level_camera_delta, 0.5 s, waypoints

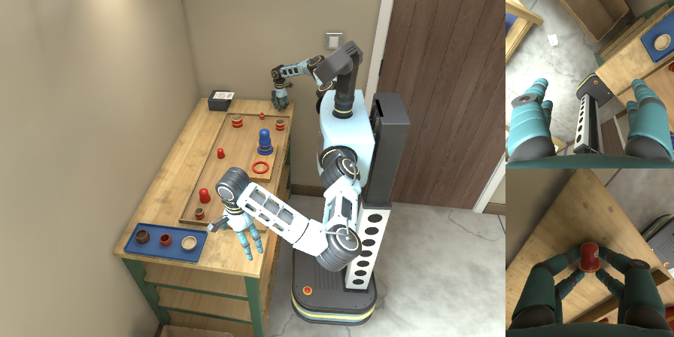R 79 1123 1724, 0 100 0, 55 0 -83, 20, tips 18 -18 131, 19 18 132, -19 17 131, -19 -16 131. L -93 828 599, 0 100 0, -59 0 80, 112, tips 19 66 131, 19 -66 131, -19 -66 131, -19 66 131. Base. Camera 1139, -5 68 73, 100 7 0

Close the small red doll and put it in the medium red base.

R500499500500500500483t500507498i500491497m500492498r500508498 B500500500
